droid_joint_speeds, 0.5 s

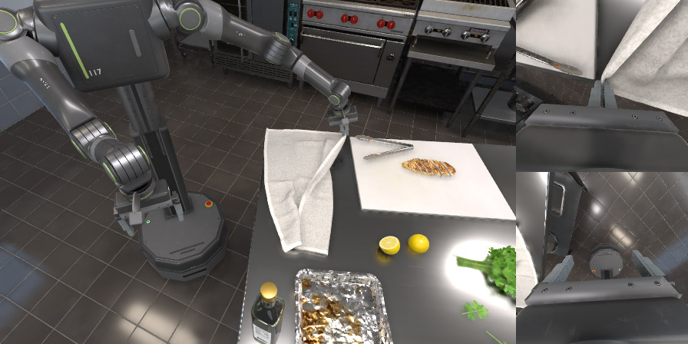R joints 54 -17 65 -5 -116 22, 601 8 227, 0 0 -100, 0 -100 0, 110. L joints -7 61 52 54 -55 -56, 284 789 37, 4 32 -95, -44 -84 -31, 4. Torso joints 922. Camera 1060 115 834, -64 23 -73, 35 94 -1

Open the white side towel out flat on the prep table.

[0.00, 0.00, 0.00, 0.00, 0.00, 0.00, 0.00, 0.01, 0.00, -0.01, 0.00, 0.00, -0.01, 0.73, 0.000]
